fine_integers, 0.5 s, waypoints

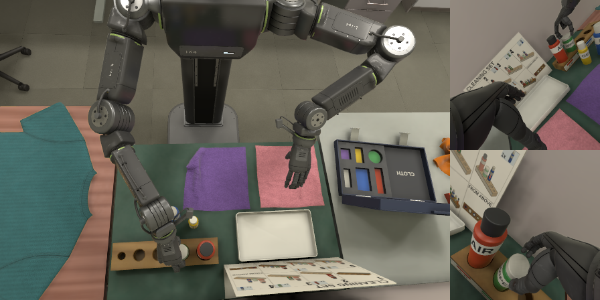R 699 -106 916, -1 13 -99, 99 12 0, 49, tips 13 7 105, 20 69 106, 5 69 105, -8 35 48, -18 34 43. L 475 238 991, 10 -1 -100, -99 14 -10, 81, tips 13 10 103, 18 -89 104, 3 -90 105, -11 -90 102, -24 -88 86. Base. Camera 718 -54 1814, -36 11 -93, 5 99 9
69907,-10648,91610,-20137,-22802,-1366,4888,1274,742,10452,2008,6928,10556,482,6853,10515,-815,3485,4768,-1804,3394,4342,47528,23774,99078,-20121,23255,-1103,8060,1267,1035,10330,1773,-8904,10425,334,-8954,10525,-1053,-9010,10210,-2366,-8790,8573,0,0,0

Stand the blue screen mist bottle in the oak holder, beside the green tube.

63384,-11848,96432,-20023,-22830,-1428,6093,1276,178,10449,2010,7558,10551,480,7532,10511,-810,3347,5442,-1817,3259,4902,47525,23717,99091,-20117,23249,-1095,8060,1267,1035,10330,1773,-8904,10425,334,-8954,10525,-1053,-9010,10210,-2366,-8790,8573,-24,-1,1
